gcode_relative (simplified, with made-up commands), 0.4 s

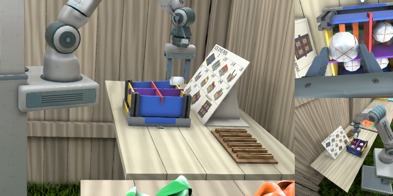R 425 -272 190, 2 3 -100, -93 36 -1, 52. Base. Camera -482 -1554 544, 50 82 -28, 86 -50 8

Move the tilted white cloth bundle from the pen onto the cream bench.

G91 G1 X-30.0 Y-66.0 Z-0.1 A4.7 B-3.1 C0.7 S28.3
